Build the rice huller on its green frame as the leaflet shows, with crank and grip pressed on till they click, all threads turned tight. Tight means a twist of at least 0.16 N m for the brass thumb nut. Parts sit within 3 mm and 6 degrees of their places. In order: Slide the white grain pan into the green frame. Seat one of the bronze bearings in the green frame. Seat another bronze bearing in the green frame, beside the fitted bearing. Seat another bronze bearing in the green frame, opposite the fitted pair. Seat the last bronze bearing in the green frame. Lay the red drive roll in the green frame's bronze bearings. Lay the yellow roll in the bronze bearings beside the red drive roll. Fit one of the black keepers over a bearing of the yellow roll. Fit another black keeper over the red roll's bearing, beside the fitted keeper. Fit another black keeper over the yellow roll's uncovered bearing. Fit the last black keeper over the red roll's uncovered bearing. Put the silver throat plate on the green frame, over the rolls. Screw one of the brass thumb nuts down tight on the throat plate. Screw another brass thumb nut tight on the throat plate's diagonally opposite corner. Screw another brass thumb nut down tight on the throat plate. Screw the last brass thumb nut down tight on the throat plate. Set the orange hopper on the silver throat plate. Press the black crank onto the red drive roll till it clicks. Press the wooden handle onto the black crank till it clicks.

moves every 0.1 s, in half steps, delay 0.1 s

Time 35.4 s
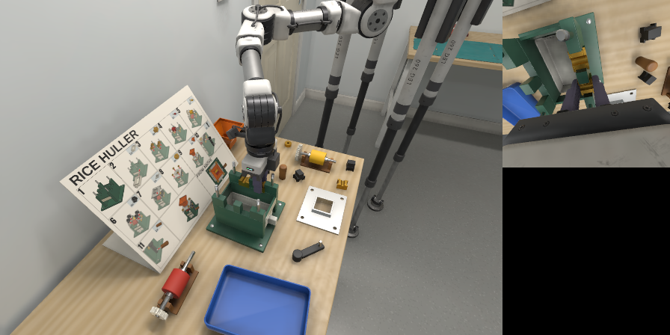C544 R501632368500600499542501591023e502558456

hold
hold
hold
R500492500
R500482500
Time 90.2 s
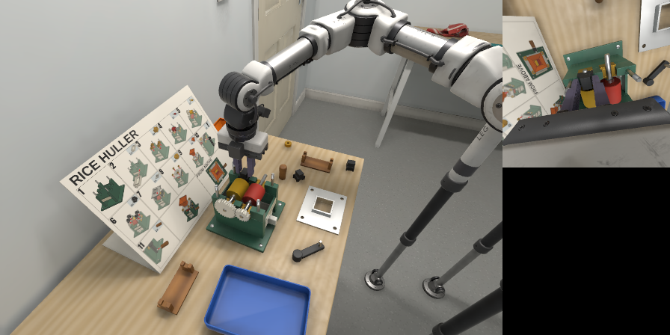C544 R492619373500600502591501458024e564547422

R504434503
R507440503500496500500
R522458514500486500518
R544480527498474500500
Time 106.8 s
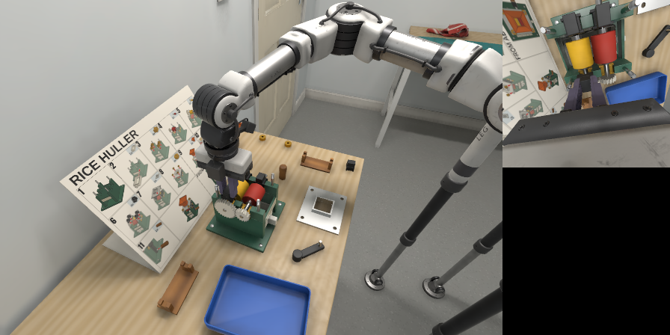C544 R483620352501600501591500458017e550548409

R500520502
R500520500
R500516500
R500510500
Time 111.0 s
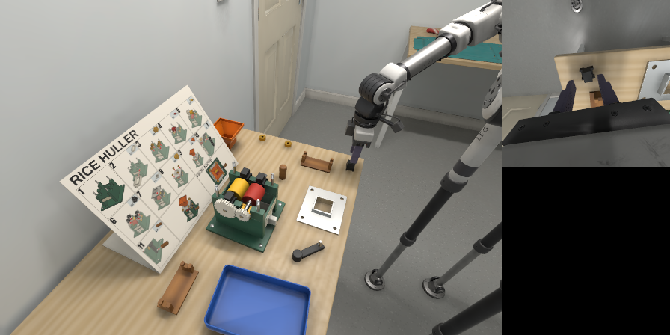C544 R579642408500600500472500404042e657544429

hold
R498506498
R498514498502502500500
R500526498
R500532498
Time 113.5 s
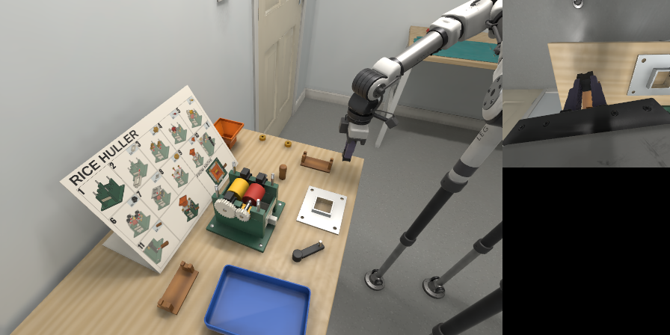C544 R564630404500600500490500400017e642538434

R376402456500450500500
R378412446500448500500
R381426441500448500500
R386450434500450502500
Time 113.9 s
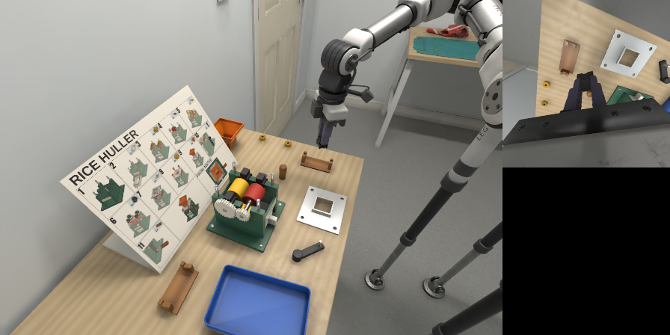C544 R539612394501600500526500404017e615533436

R391474429500450502500
R397490422500450502500
R400498416500448500500
R405502409500448500500
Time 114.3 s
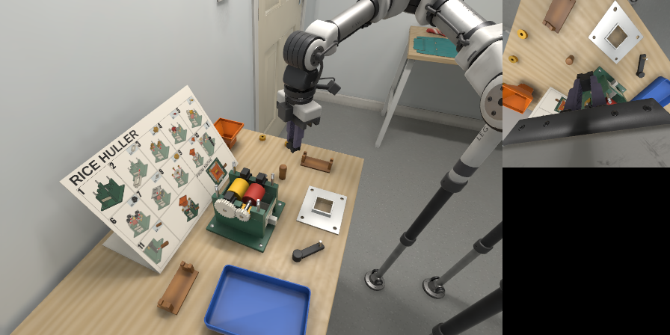C544 R517608378500600501559500419017e587534431

R410502404500450502500
R417502399500452502500
R425502400500454502500
R441506414500460502500
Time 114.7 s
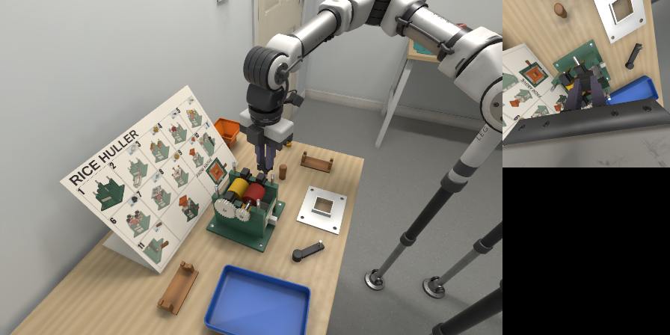C544 R499609358500600501583500445017e563538419

R458512433500470502500
R477530461500484500500
R489548482500494500500
R497548495
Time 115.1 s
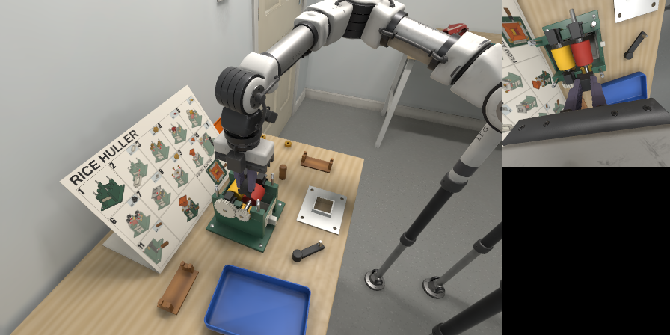C544 R493614348500600501591500458017e553542412

R500534500
R502516500
R500506500
hold
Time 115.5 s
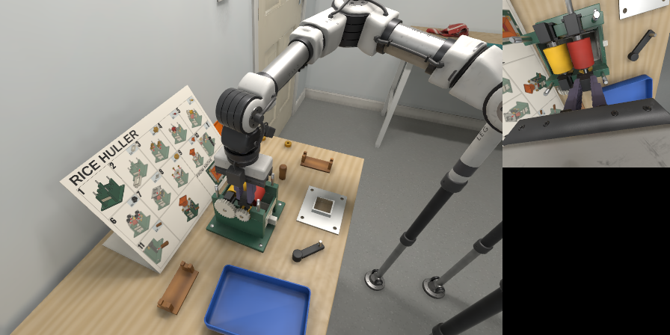C544 R493619348500600501591500458017e553544412

hold
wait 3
R500504500
R500508500498498502500
R500516500
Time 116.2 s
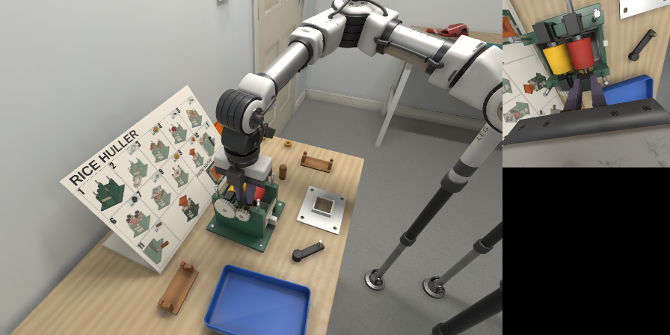C544 R493620348499600500591501458017e553545412

R502522500
R500520500
R500516502
R500510502
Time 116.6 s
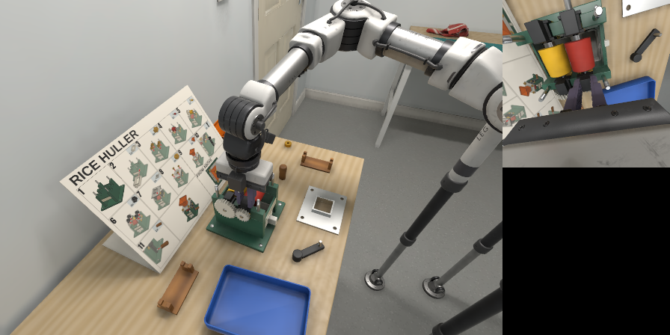C544 R493624348499600499591500458017e553547413

hold
hold
R500502500500500500510
R500502500500500500507
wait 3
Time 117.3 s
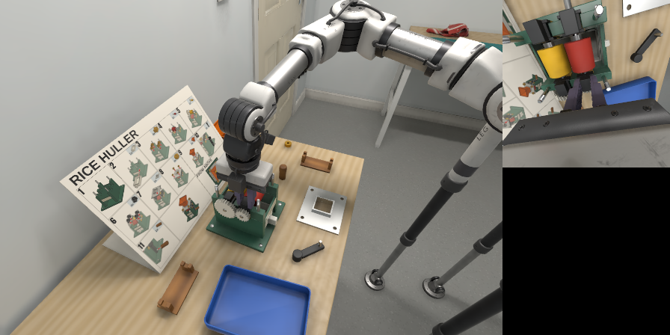C544 R493624348499600499591500458026e553547413

R500500500
R500494500
R500484500
R500464500
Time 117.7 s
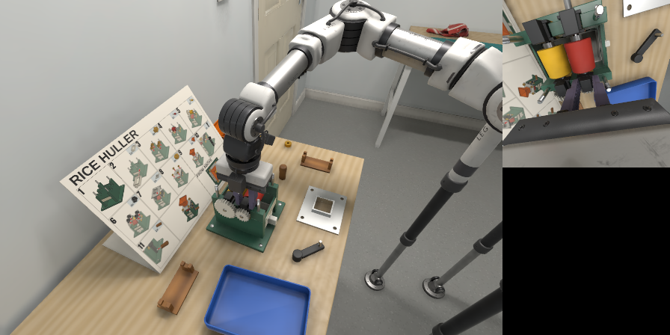C544 R493623348499600499591500458024e553546413

R500440500
R504432503
R509440504
R527460509500500500540
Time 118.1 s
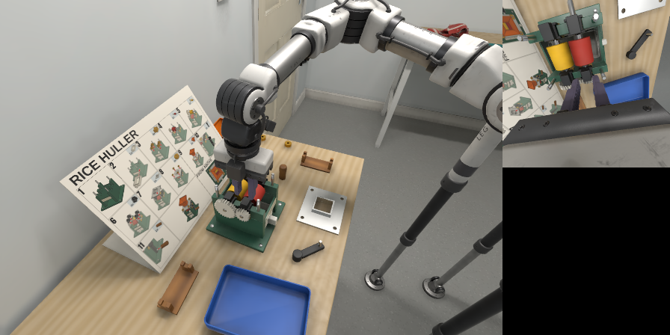C544 R493612348499600499591501458024e555540413

R552480518500500500540
R580494529500500500540
R603500538500500498540
R618512543500500498531e589498557
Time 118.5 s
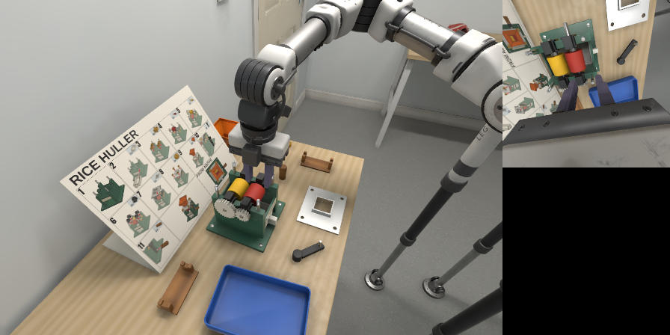C544 R509608353499600500591501458055e567536422

R624530544
R624554544500498498500
R622576541
R607592534
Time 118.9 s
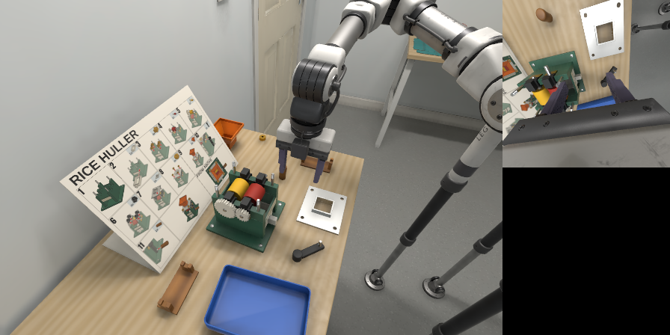C544 R534618362499600500591500459072e587539432

R582598528
R554596518
R529590509
R511572504
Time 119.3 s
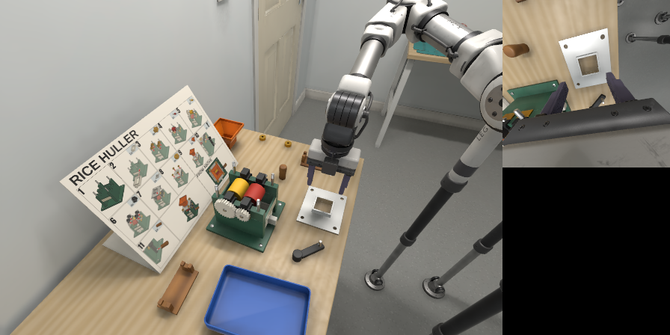C544 R547638366500600500591500459072e594548436

R502548500
R500526500
hold
R500502502
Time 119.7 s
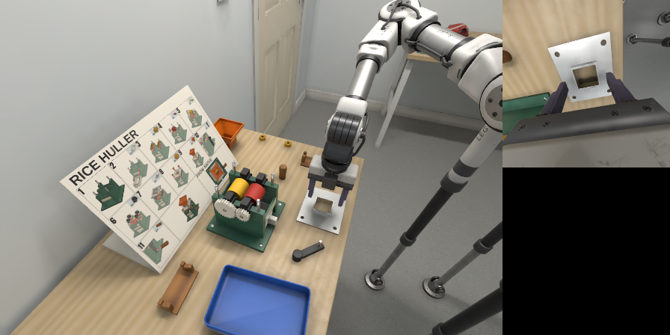C544 R547645366500600500591500459072e593553436

hold
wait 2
R498506500
R498514500
R498526498
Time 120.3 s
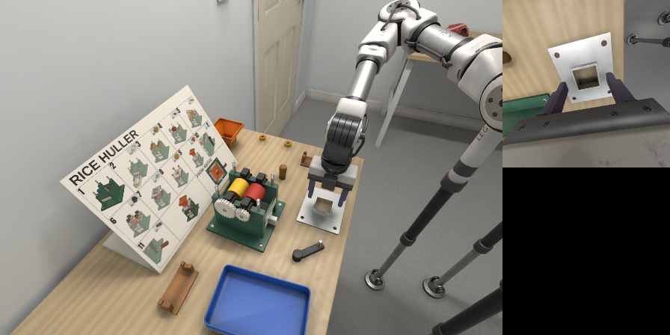C544 R547646366500600500591500459072e592553436

R500534498
R500530498
R500522500
R500510500
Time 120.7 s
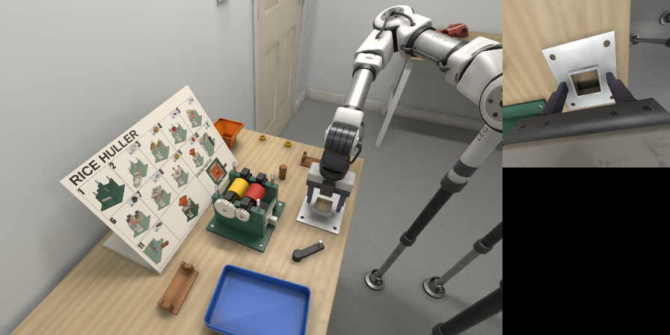C544 R547652366500600500591500459072e591557436

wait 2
R500500500500500500460
R500500500500500500460
R500502500500500500460
hold
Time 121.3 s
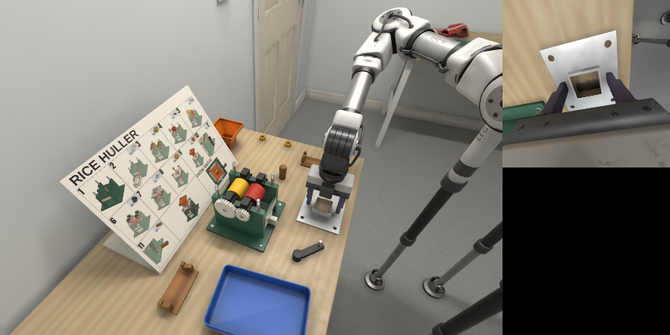C544 R547653366500600500591500459065e591558436

hold
R500500500500500500460
R500500500500500500490
R500500500500500500490
R500500500500500500490
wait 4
R500488500
R500474500
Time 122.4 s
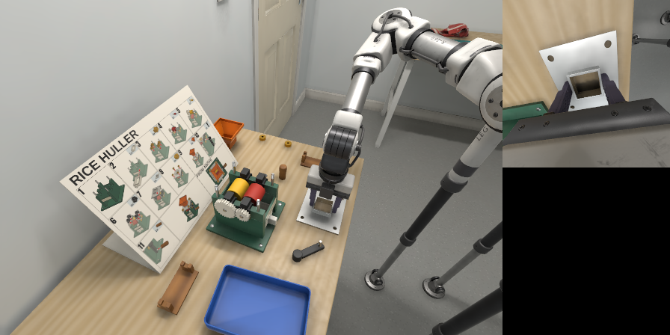C544 R547653366500600500591500459053e591557436

R500448500
R500424502
R495408505500504500500
R487402514500512500500
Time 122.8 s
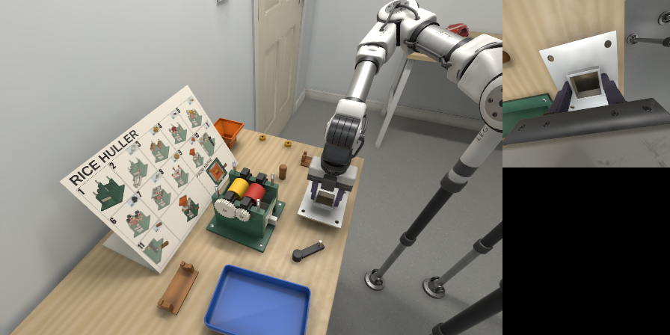C544 R547641366500600500591500459053e594548436

R470400531500530500500
R449400545500548500500
R427404553500568500500
R411414552500584500500
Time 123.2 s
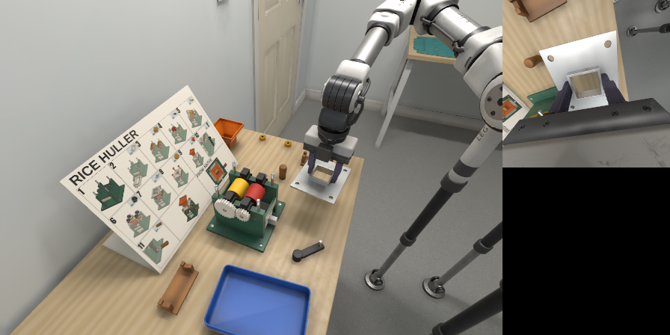C544 R537618375500600500573500431053e600536435

R401436538500592500500
R397460519502592500500e435482478
R395486497502592500500e416492472
R396504478500592500500
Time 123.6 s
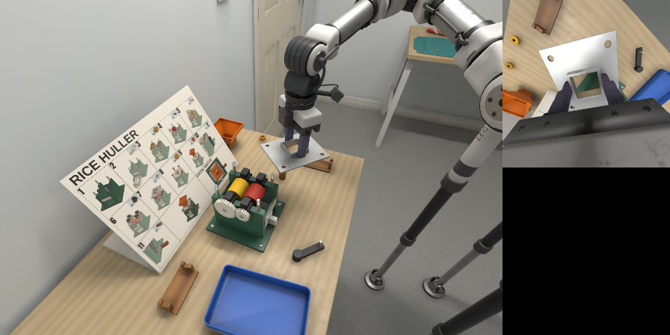C544 R519608380500600500523500403053e588531431

R405512462500584500500
R419512454502572500500
R440508460502550502500
R462504473502532502500
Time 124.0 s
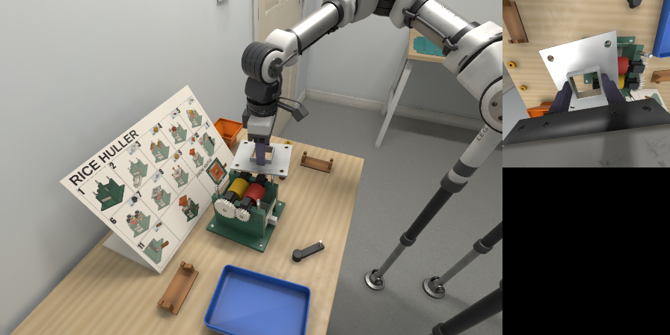C544 R500610373501600500467500406053e570531422

R484502487
R497500495500504500500
hold
hold
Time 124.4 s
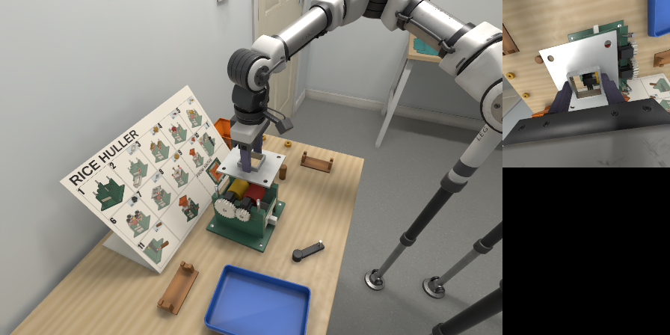C544 R497611370500600500458500409053e568531421

R500498500
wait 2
R497498493
R495498485
R487500469
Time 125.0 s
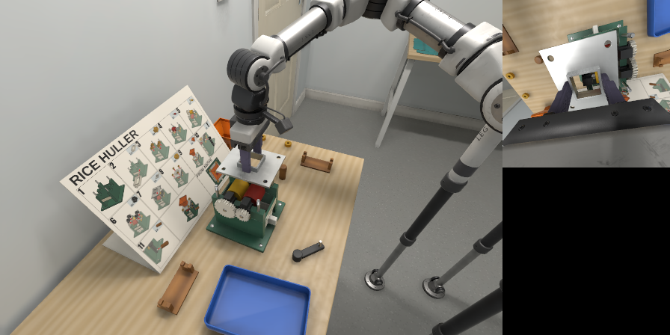C544 R497611369500600500458500409053e567531420

R483502460
R483502460502500500500
R486504467
R492506478
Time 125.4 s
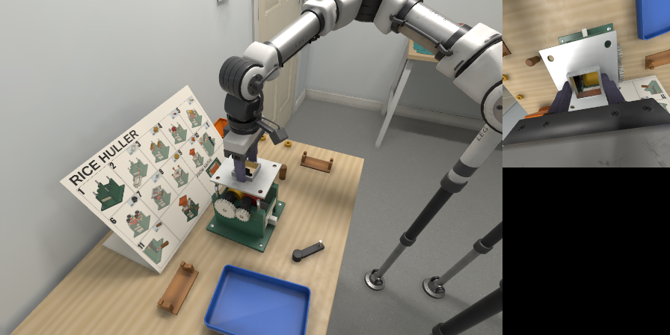C544 R493612360500600501458501409053e561532416

R496512489
R498516498
R500520500
R500522500
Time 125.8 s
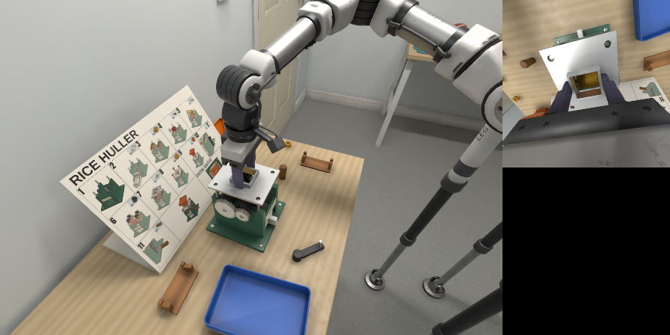C544 R493616360500600501458501409053e559534415

R502522498
R500516500
R502512500
hold
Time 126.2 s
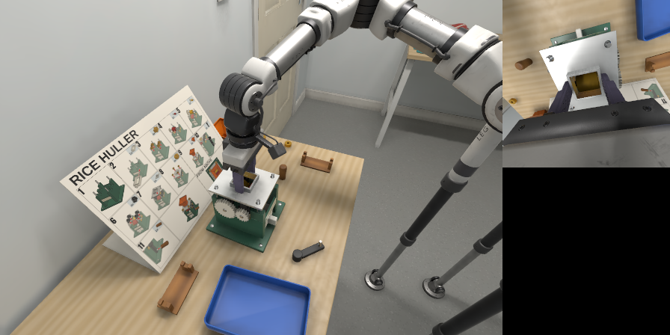C544 R493618360498600501458500409054e559535415

hold
hold
R500502500
R500496500500500498500
R500490500
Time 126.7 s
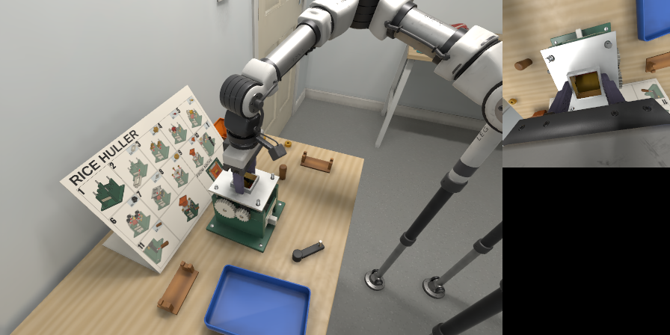C544 R493618360499600501458501409053e559535415

R500484500500500500500
R500486500500500502500
hold
hold
